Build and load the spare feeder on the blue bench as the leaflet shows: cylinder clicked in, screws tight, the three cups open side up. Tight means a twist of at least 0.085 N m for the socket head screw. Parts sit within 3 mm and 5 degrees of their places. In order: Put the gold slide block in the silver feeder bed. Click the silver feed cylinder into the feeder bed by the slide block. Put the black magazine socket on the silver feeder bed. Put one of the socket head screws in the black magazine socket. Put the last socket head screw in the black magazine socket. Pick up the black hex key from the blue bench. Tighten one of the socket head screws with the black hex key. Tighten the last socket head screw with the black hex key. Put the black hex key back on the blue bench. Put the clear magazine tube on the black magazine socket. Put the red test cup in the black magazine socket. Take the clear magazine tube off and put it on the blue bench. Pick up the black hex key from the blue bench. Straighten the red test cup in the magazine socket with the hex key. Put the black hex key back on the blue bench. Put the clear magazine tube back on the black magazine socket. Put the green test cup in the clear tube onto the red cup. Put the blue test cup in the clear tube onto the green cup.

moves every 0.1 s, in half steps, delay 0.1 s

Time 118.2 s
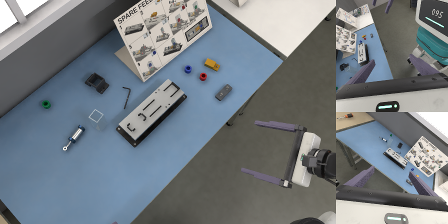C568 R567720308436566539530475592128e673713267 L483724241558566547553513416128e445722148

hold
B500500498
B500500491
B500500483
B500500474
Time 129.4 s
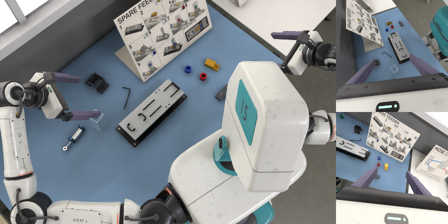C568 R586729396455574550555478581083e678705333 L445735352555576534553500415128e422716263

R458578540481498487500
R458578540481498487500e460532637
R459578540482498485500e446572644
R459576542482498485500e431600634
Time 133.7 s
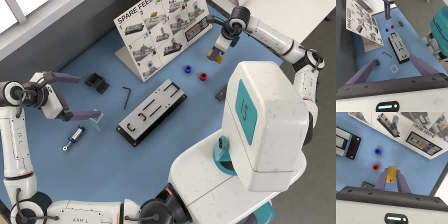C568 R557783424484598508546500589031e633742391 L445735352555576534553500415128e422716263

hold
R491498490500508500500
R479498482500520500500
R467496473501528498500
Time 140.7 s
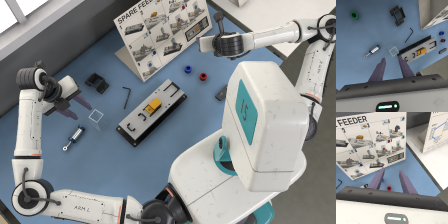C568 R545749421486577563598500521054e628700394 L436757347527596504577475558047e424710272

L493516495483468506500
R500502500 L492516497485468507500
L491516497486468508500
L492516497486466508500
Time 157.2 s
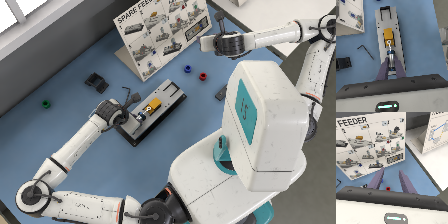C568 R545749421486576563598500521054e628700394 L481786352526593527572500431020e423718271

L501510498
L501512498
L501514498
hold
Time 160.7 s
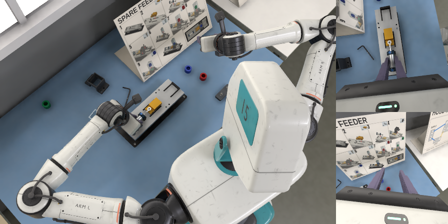C568 R546749421486576563598500521054e628700394 L482786352525593528572501431020e423719271

L501510498
L501502498
L501498498
L501496498
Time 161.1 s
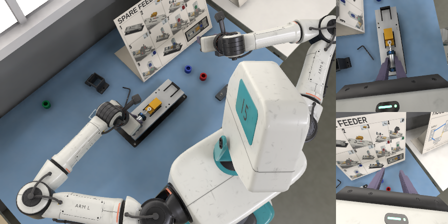C568 R545749421486576563598500521054e628700394 L482787352526593528573500431020e423719271

hold
L500494500
hold
hold
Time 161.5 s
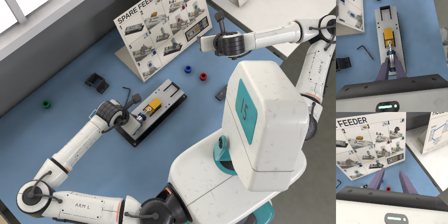C568 R545749421486576563598500521054e628700394 L482787352526593527573500431020e423719271

L500496500500500500540
L500496500500500500540
L500496500500502500540
Re498500499 L501496498500502500540e500490500
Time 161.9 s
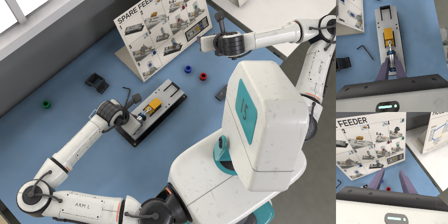C568 R545749421486576563598500521054e628700394 L482786352525593527572500431036e423719271

L501500498500500500530
hold
L498502499
hold
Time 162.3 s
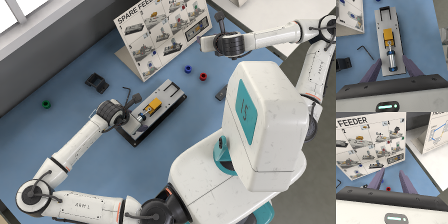C568 R545749421486576563598500521054e628700394 L482786352525593527572500431077e423718271

L500488500
L498464499
L489446507501498498500
L474438524503496497500
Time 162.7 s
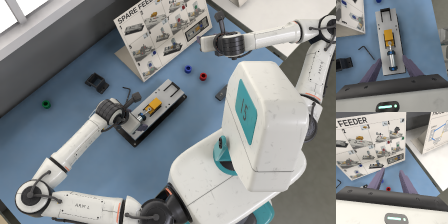C568 R545749421486576563598500521054e628700394 L481781352526593527572500431077e423716270

L455454545507494494500
L443482568510494491500
L434504580512492492500
L431512581512490492500
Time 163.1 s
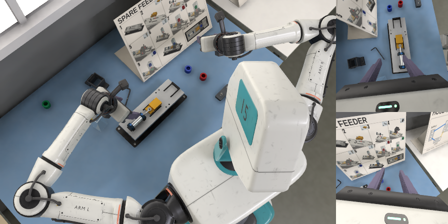C568 R545749421486576563598500521054e628700394 L470773364529590534575500434077e423717272

L428514578512490490500e501518520
L427516577514490490500e504516523
L425518577514490492500
L425516577514490492500
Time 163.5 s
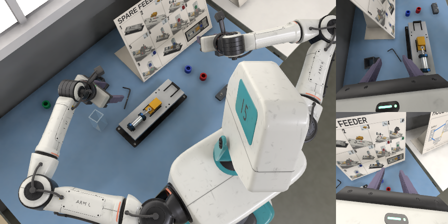C568 R545749421486576563598500521054e628700394 L454776381533584543580500440077e424721278

L432516569514490492500
L442514559511492493500
L458510544508494496500
L479504522504496500500
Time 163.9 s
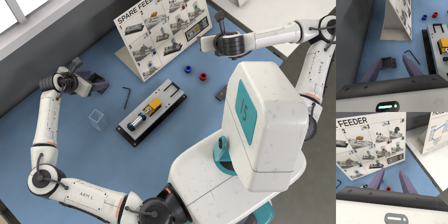C568 R545749421486576563598500521054e628700394 L440779395536578552583499444077e427726286

L493502508
hold
hold
hold
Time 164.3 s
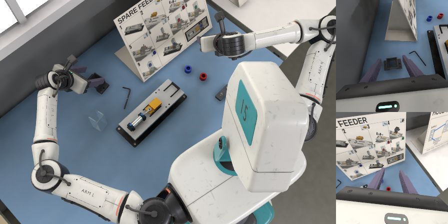C568 R545749421486576563598500521054e628700394 L438780397535577553584500446077e428726287

hold
L500516504
L501534509
L503546510
L502550511
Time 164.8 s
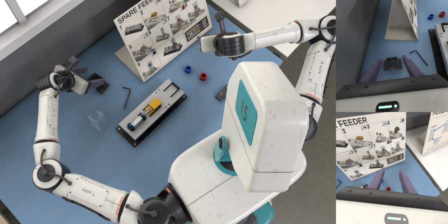C568 R545749421486576563598500521054e628700394 L438785398535577553584500446077e429729288

L503548510
L502538505500502500500
L499522502
L500512500
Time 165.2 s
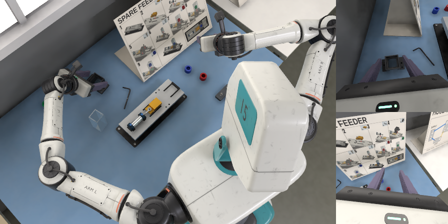C568 R545749421486576563598500521054e628700394 L439794400535577553583500445077e430733291

hold
L500502500
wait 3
L500500500500500500460
L500500500500500500460
L500500500500500500460
hold
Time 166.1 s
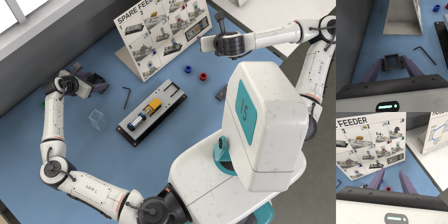C568 R545749421486576563598500521054e628700394 L439795400535577553583500445077e430734291

hold
L500500500500500500460
L500500500500500500490
L500500500500500500490
L500490500500500500490
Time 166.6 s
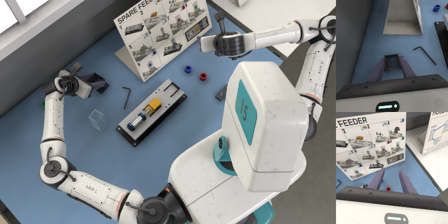C568 R545749421486576563598500521054e628700394 L439795400535577553583500445050e430734291

L500476500
L499458497
L498444495
L496444494
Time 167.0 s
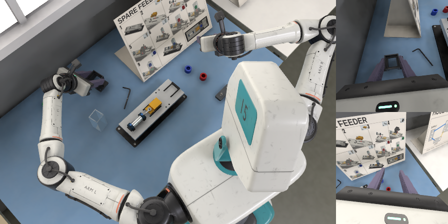C568 R545749421486576563598500521054e628700394 L438787399535577553583500445050e429730289

L498452495
L499468497
hold
hold
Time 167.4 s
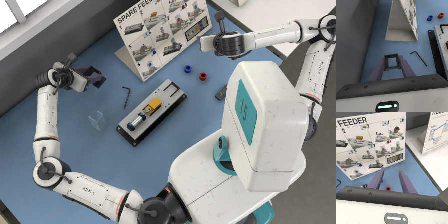C568 R545749421486576563598500521054e628700394 L438779398535577553583500445050e428727289

L500500500
hold
L513498500
L533494504500502500500
L559490507500504500500e500488504
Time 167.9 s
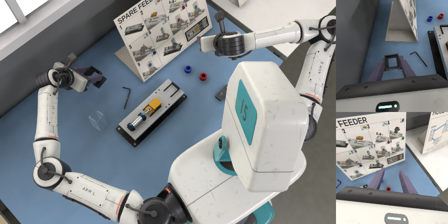C568 R545749421486576563598500521054e628700394 L440779398535577553583500445050e428727289

L582486509500506500500e502486505
L595484503500506500500e502484507
L600484494501508498500
L598486483501508498500
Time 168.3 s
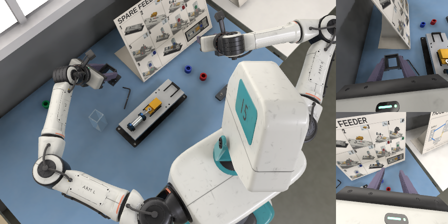C568 R545749421486576563598500521054e628700394 L459776400537577552581500441050e429723290

L595486473501508498500
L595488463500508500500
L593488458500508500500
L589490454498508499500
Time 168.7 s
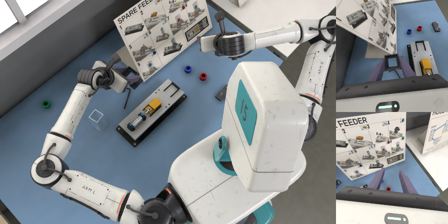C568 R545749421486576563598500521054e628700394 L480773393540577550577501437050e428720289

L588492452499508497500
L586490453501508498500
L581492455500506500500
L564504464498506499500
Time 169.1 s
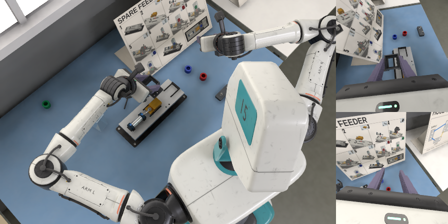C568 R545749421486576563598500521054e628700394 L499771383543577548574500433050e428718289

L538522478e505502510
L519528490e502506505
L508518496e501504503
hold
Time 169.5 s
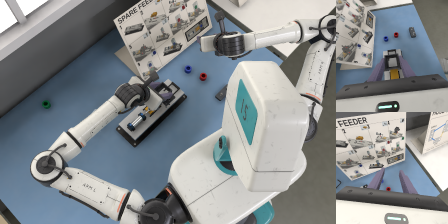C568 R545749421486576563598500521054e628700394 L507775379544577546573500431050e429719291

L497500501
hold
L500500500
hold
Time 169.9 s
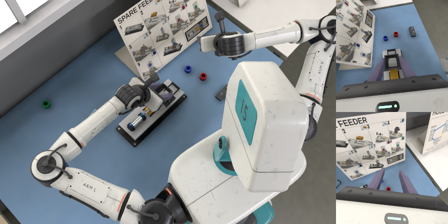C568 R545749421486576563598500521054e628700394 L507776379544577546573500431050e429719291

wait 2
L501504498504500506500
L501508496509500510500
L503508497510500508500
L503508499507500505500
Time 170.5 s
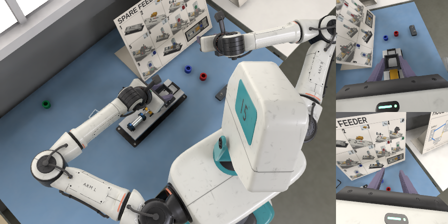C568 R545749421486576563598500521054e628700394 L508777378541577550572506431050e429719291

L500508500
L498506499
L497502501
L497502503498500499500
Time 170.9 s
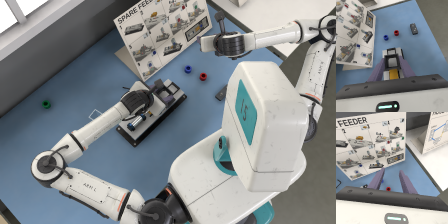C568 R545749421486576563598500521054e628700394 L508778378540576551572508431050e429719290

L497504503493500495500
L497506501491500490500
L499506502493500491500
L500508500
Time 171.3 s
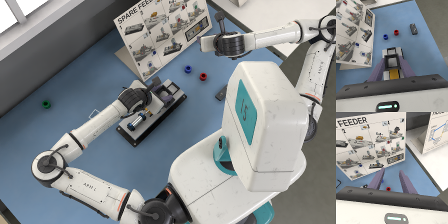C568 R545749421486576563598500521054e628700394 L507779379543577547573501431050e429721291

L500510500498500499500
L500510500
L500510500
L500510500
